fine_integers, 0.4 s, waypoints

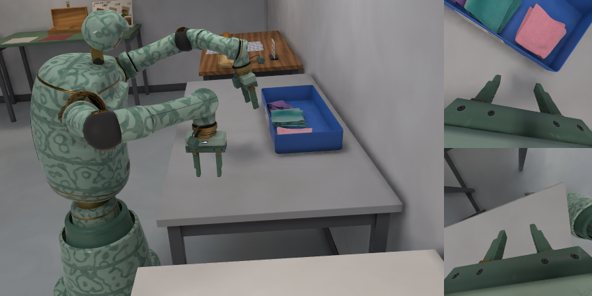R 470 -334 921, 0 0 -100, -99 15 0, 50. L 638 91 973, 21 7 -98, 29 -96 0, 70. Base. Camera 512 -1419 1510, 0 90 -43, 100 -3 -7
47034,-33372,92089,20457,-23812,-9,4976,63803,9096,97303,-30538,-4485,-3411,7003,0,0,0

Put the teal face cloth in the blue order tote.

47035,-33370,92094,20460,-23817,-11,4976,63622,8880,97157,-30542,-4597,-3334,7003,4,-8,-1
